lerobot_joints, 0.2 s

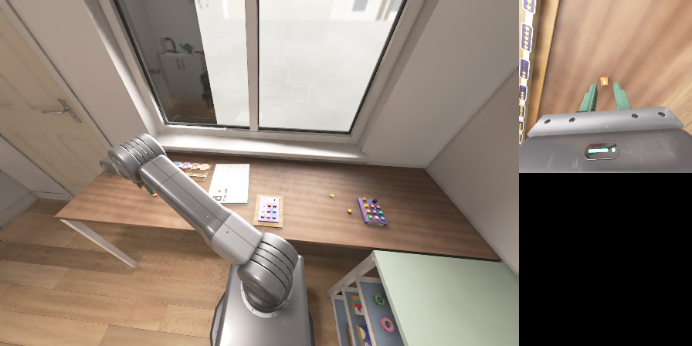R joints -64 73 37 0 71 123, 435 617 54, 0 -1 -100, -86 -52 1, 30. Torso joints 434. Base. Camera -87 12 739, 71 7 -70, 10 -100 0
{"j1.pos": -63.9, "j2.pos": 72.9, "j3.pos": 36.7, "j4.pos": 0.0, "j5.pos": 70.7, "j6.pos": 122.7, "grip.pos": 27, "t1.pos": 433.8, "forward.pos": 0.0, "left.pos": 0.0, "turn_left.pos": 0.0}

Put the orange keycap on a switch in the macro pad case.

{"j1.pos": -64.0, "j2.pos": 73.9, "j3.pos": 35.6, "j4.pos": 0.2, "j5.pos": 70.5, "j6.pos": 122.4, "grip.pos": 27, "t1.pos": 433.8, "forward.pos": 0.0, "left.pos": -0.1, "turn_left.pos": 0.0}
